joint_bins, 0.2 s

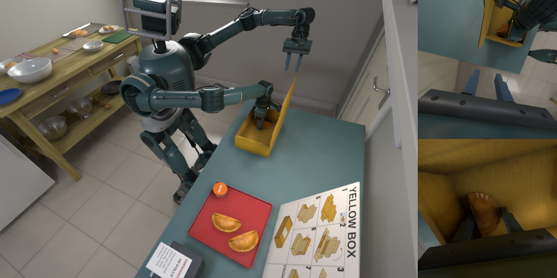R joints 98 -8 -113 66 -74 70 71, 482 96 16, 5 2 -100, -1 -100 -2, 59. L joints 117 39 -104 67 -65 97 -60, 548 260 249, 1 -14 -99, -100 -2 -1, 34. Torso joints 371. Base. Camera 649 -699 755, -36 58 -73, 89 46 -7

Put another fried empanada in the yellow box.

136 131 131 137 128 130 133 136 128 128 128 128 128 128 128 79 128 128 128 128
